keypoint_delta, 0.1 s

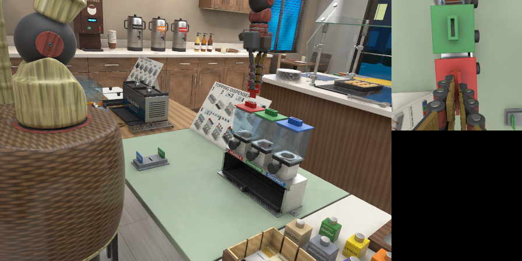R 226 199 1011, 5 100 -8, -83 0 -55, 3. Base. Camera 1337, 3 36 93, 100 -8 0

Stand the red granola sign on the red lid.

R500502501496500497503500502 B500500500
